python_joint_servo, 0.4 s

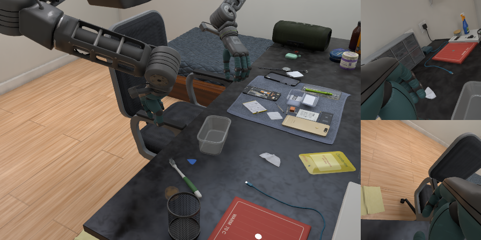R joints -11 85 -13 111 -72 84 51, 306 -410 946, 12 4 -99, -79 61 -7, 15, tips 17 26 106, 17 67 107, 6 43 74, -10 40 66. L joints 69 33 -104 118 15 -47 81, 414 -61 951, 6 -27 -96, -79 57 -21, 35, tips 15 -21 124, 21 -72 125, 4 -72 125, -12 -73 122. Torso joints 445. Base. Camera 725 -1093 1467, -37 75 -54, 90 43 -2
right.servo_j([-0.188, 1.490, -0.234, 1.933, -1.261, 1.457, 0.891])
right.gripper.move(0.015)
right.move_thumb(0.017, 0.026, 0.106)
right.move_index(0.017, 0.067, 0.107)
right.move_middle(0.006, 0.043, 0.074)
right.move_ring(-0.010, 0.040, 0.066)
left.servo_j([1.204, 0.580, -1.817, 2.067, 0.258, -0.822, 1.416])
left.gripper.move(0.035)
left.move_thumb(0.015, -0.021, 0.124)
left.move_index(0.021, -0.072, 0.125)
left.move_middle(0.004, -0.072, 0.125)
left.move_ring(-0.012, -0.073, 0.122)
torso.move(0.445)
base.move(0.000, 0.000, 0.000)

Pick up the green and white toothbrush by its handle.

right.servo_j([-0.134, 1.359, -0.244, 1.812, -1.125, 1.391, 1.266])
right.gripper.move(0.017)
right.move_thumb(0.017, 0.025, 0.106)
right.move_index(0.017, 0.068, 0.107)
right.move_middle(0.006, 0.044, 0.074)
right.move_ring(-0.010, 0.039, 0.066)
left.servo_j([1.214, 0.543, -1.930, 1.928, 0.184, -0.465, 1.247])
left.move_index(0.021, -0.071, 0.126)
left.move_ring(-0.012, -0.072, 0.122)
